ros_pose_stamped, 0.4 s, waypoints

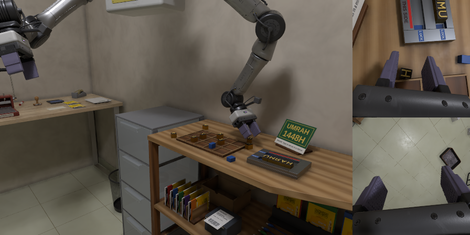R 517 -32 1203, 0 35 -94, 72 65 24, 94. L -91 463 933, 32 64 -70, 90 -44 0, 42. Camera 889 738 1260, -81 -53 -26, -55 84 0
right_pose: {position: {x: 0.5172, y: -0.0325, z: 1.2027}, orientation: {x: -0.385, y: -0.906, z: -0.164, w: 0.068}}
right_gripper: {position: 0.0940}
left_pose: {position: {x: -0.0911, y: 0.4625, z: 0.9326}, orientation: {x: -0.783, y: -0.485, z: -0.330, w: 0.205}}
left_gripper: {position: 0.0420}

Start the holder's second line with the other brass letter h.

right_pose: {position: {x: 0.5173, y: -0.0324, z: 1.2027}, orientation: {x: -0.385, y: -0.906, z: -0.164, w: 0.068}}
left_pose: {position: {x: -0.0998, y: 0.4555, z: 0.9239}, orientation: {x: -0.788, y: -0.476, z: -0.335, w: 0.200}}
